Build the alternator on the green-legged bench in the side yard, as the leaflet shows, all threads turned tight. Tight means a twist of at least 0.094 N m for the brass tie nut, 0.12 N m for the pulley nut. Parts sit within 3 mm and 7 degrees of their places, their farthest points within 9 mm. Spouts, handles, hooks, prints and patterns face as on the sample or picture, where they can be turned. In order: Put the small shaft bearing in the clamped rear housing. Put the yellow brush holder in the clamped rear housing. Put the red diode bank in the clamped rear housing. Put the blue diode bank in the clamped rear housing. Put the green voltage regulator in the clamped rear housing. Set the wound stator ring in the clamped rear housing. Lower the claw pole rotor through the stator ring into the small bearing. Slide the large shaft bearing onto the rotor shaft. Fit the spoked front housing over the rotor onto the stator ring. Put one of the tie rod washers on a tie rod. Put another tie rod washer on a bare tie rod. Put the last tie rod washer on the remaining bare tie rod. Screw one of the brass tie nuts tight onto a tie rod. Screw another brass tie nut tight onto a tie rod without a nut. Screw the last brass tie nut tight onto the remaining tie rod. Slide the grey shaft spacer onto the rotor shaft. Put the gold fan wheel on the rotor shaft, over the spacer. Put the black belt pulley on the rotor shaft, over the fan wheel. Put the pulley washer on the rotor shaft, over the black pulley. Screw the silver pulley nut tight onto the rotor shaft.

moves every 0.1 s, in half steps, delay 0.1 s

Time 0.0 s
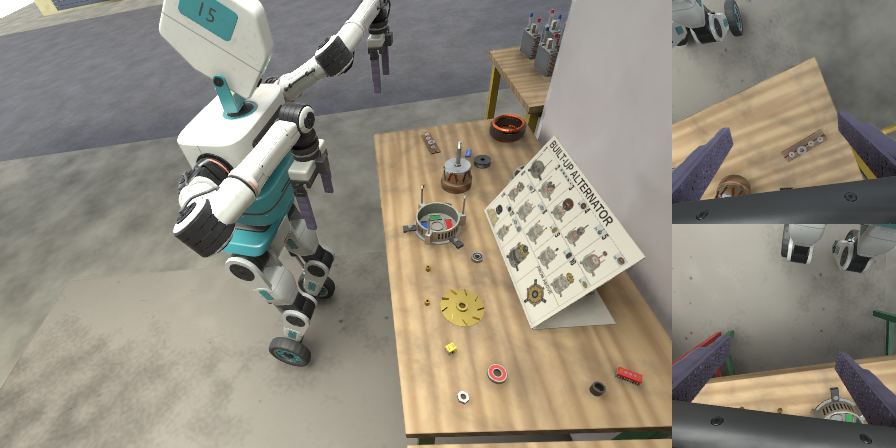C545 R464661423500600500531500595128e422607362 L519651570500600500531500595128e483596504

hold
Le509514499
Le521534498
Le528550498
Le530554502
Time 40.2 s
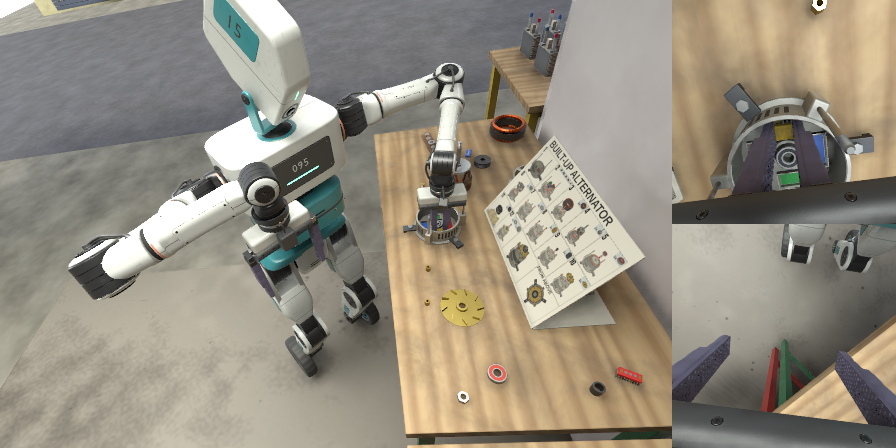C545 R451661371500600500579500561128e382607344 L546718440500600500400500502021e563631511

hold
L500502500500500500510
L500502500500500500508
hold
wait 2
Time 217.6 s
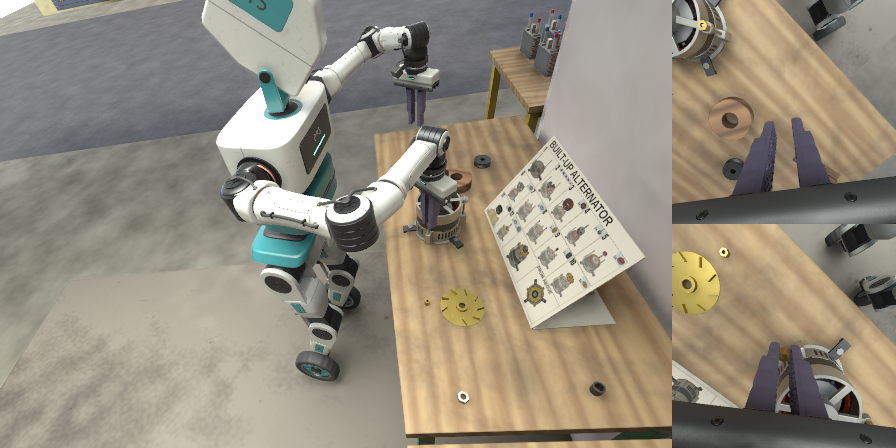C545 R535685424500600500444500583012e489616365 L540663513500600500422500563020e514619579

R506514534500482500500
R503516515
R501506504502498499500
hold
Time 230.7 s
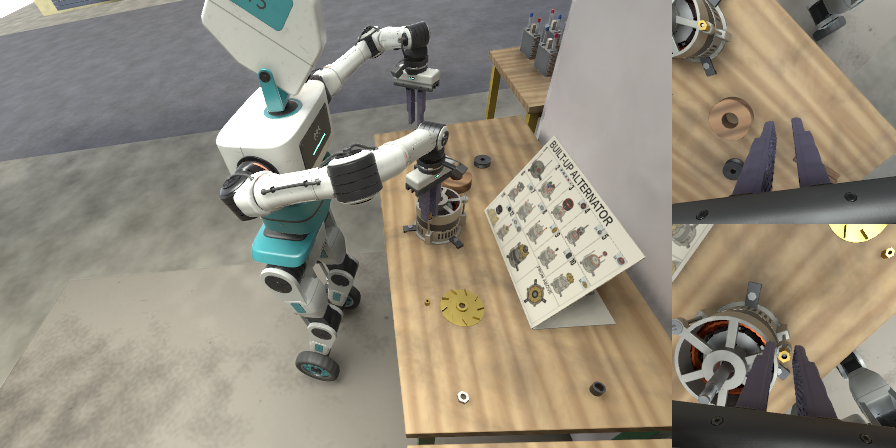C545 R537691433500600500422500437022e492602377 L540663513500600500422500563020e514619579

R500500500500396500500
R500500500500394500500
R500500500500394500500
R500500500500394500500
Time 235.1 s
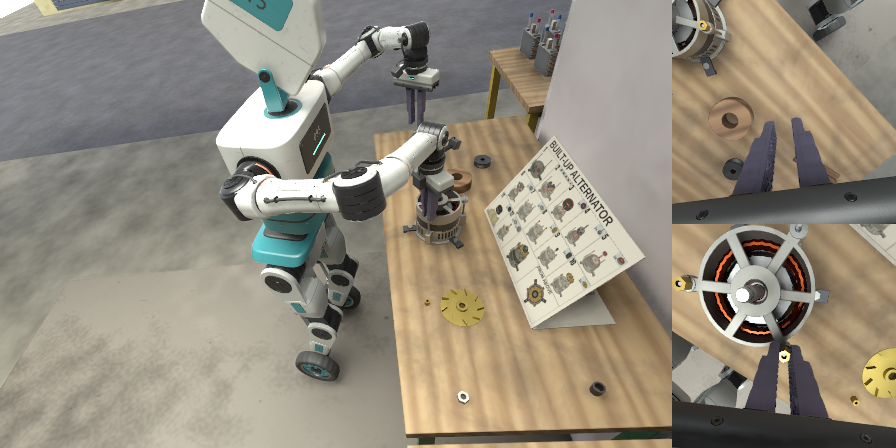C545 R536691433500600500536500407012e493609374 L540663513500600500422500563020e514619579

R502500499500606500500
R502500499500606500500
R502502499500604500500
R502502499500604500500
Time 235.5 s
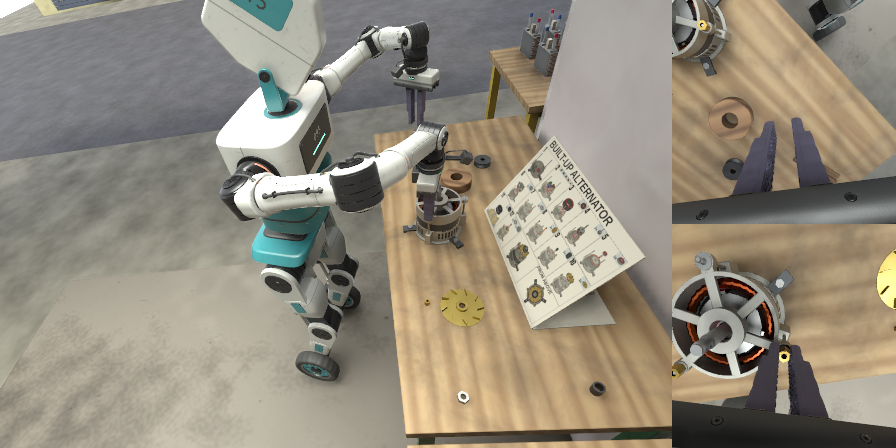C545 R536691433500600500457500410012e492605375 L540663513500600500422500563020e514619579

R502502499498606501500e497476514
R502502499498606501500
R502502499500606500500
R502502499500606500500
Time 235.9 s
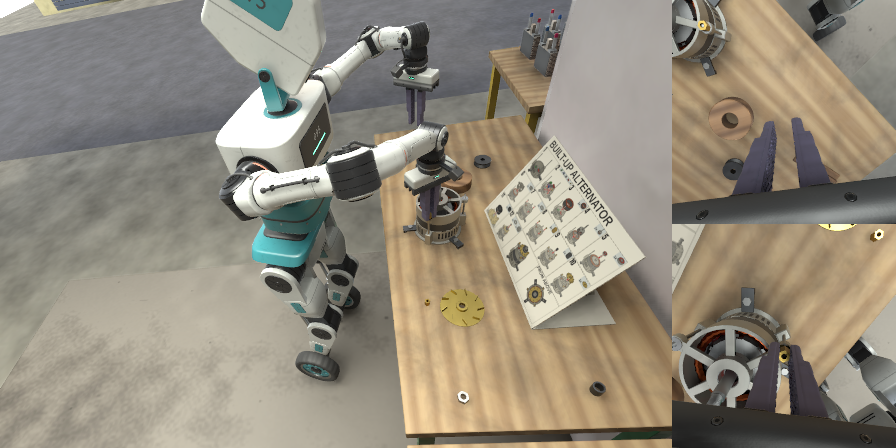C545 R536691433500600500409500459012e492600378 L540663513500600500422500563020e514619579

R502502499500606500500
R500502500498598501500
R500502500498560501500
R500502500500520500500
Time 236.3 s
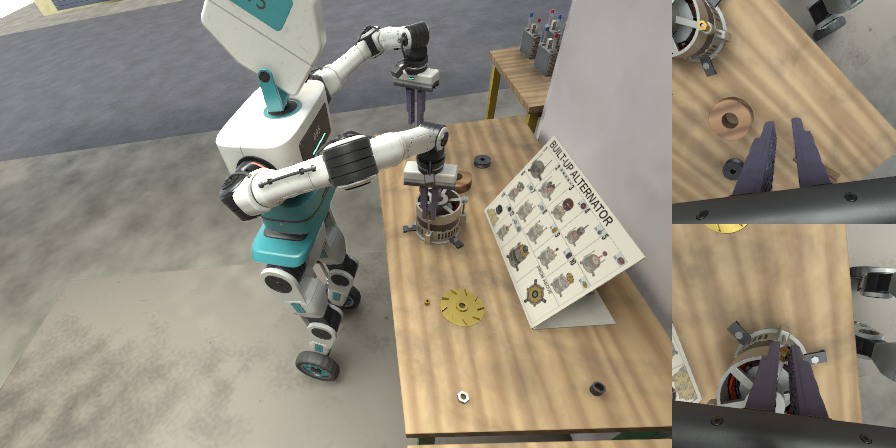C545 R537691433500600500406500535012e491596381 L540663513500600500422500563020e514619579

hold
hold
R500502500500500500510
hold
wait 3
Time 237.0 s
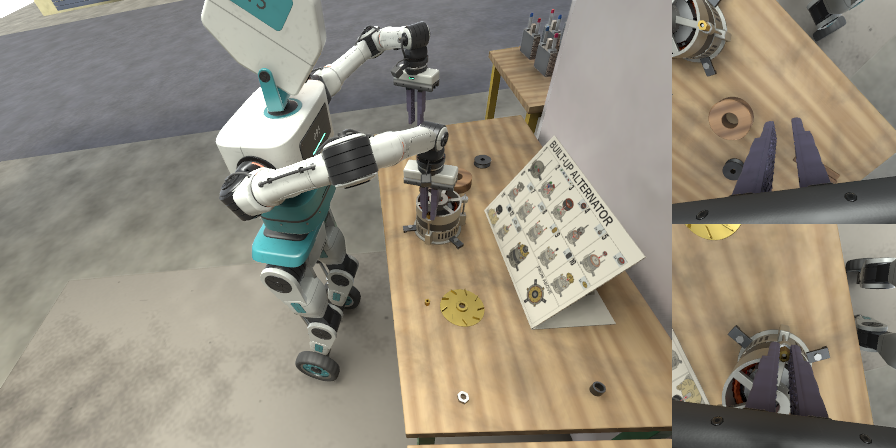C545 R537691433500600500410500544015e491595381 L540663513500600500422500563020e514619579

R500500500
R500498500500492500500
R500498500500454500500
R500500500500416500500
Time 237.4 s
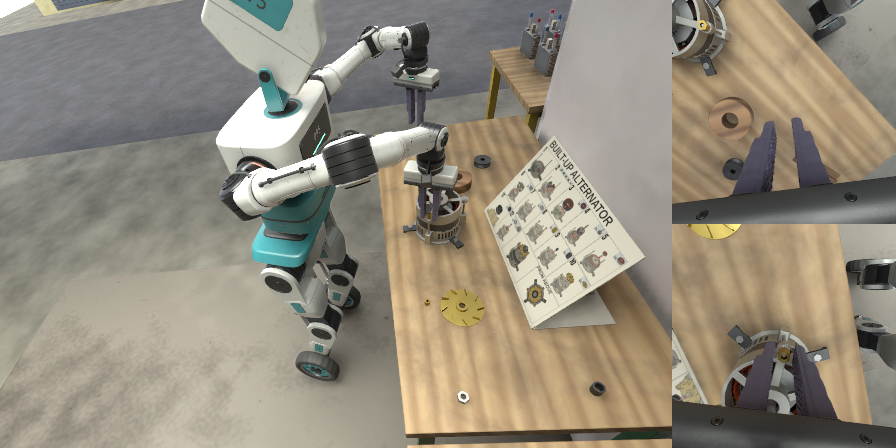C545 R537691433500600500409500542022e491595381 L540663513500600500422500563020e514619579

R500500500500398500500
R500500500500394500500
R502500499500394500500
R502500499500396500500
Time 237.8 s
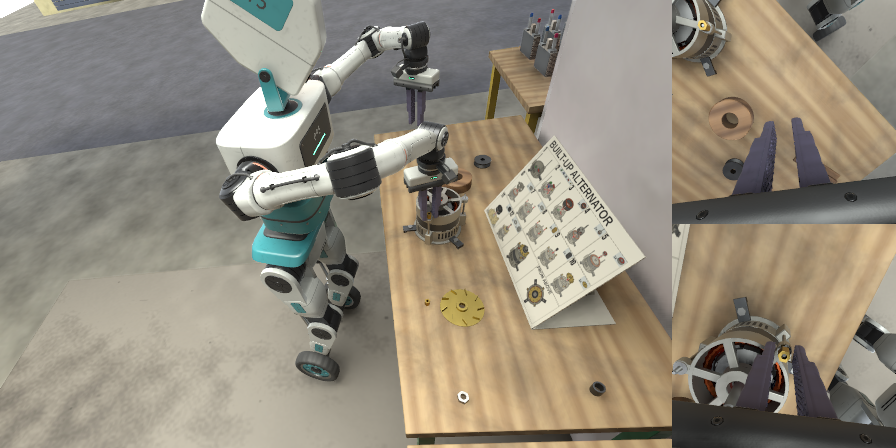C545 R537691433500600500402500482022e492600378 L540663513500600500422500563020e514619579

R500500500500396500500e502514492
R500500500500394500500
R500500500500394500500
R500500500502394499500
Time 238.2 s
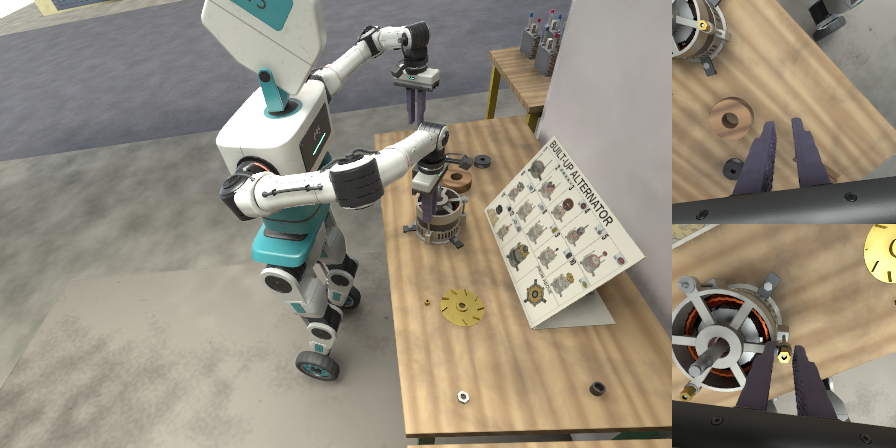C545 R537691433500600500454500411022e492604376 L540663513500600500422500563020e514618579

R500500500502394499500
R498500501500396500500
R500500500500396500500
R500500500500394500500e501510497
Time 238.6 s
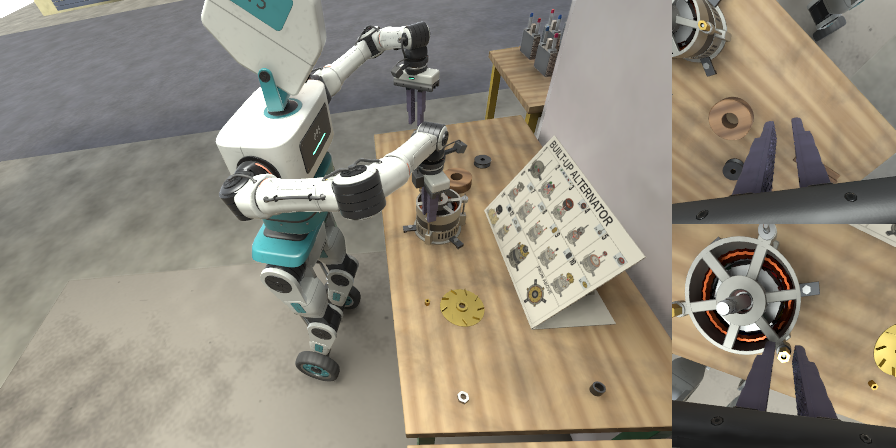C545 R537691433500600500532500405022e493609374 L540663513500600500422500563020e514619579

R502500499500394500500
R500500500500394500500
R500500500500394500500
R500500500500394500500
